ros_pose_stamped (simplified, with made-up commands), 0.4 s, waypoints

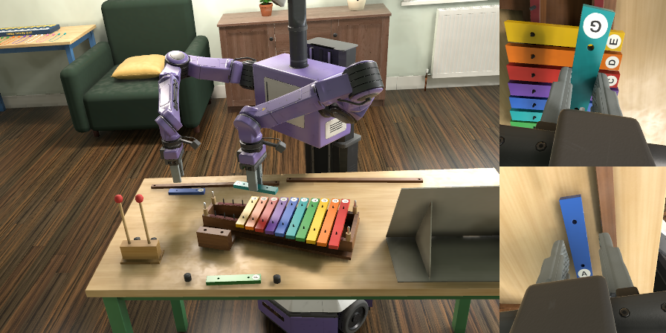R 499 -174 67, -1 0 -100, -69 -72 1, 35. L 427 179 146, 0 0 -100, -89 -45 0, 25. Base. Camera 1221 1204 913, -53 -70 -48, -77 64 -8
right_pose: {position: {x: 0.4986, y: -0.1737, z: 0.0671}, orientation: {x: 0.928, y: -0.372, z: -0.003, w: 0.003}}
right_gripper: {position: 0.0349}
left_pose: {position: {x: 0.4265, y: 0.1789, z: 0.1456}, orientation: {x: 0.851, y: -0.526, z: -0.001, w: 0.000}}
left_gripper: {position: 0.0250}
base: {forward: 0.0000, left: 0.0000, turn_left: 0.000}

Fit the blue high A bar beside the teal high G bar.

right_pose: {position: {x: 0.4857, y: -0.1522, z: 0.0536}, orientation: {x: 0.920, y: -0.391, z: -0.001, w: -0.003}}
left_pose: {position: {x: 0.4657, y: 0.1719, z: 0.1400}, orientation: {x: 0.615, y: -0.789, z: 0.000, w: -0.001}}
left_gripper: {position: 0.0169}
